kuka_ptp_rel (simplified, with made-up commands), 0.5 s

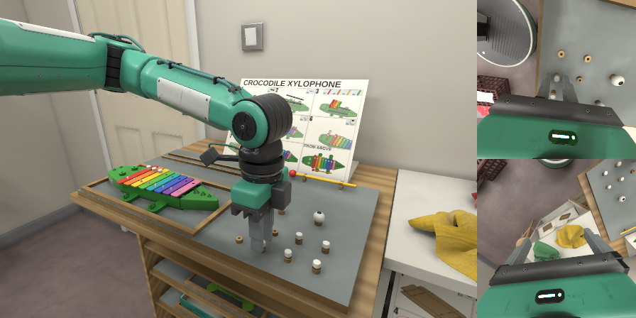R joints 101 37 -85 100 -79 100 -110, 577 -154 281, 0 0 -100, 10 100 0, 110. L joints 86 43 -103 121 79 -78 7, 463 154 42, 0 0 -100, 96 29 0, 23. Torso joints 637. Base. Camera 197 -109 336, 60 71 -36, 76 -65 -4

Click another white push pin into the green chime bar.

L: PTP_REL {A1 -0.06, A2 0.00, A3 0.01, A4 -0.09, A5 0.08, A6 -0.01, A7 -0.10}
L: GRIP(0.5)
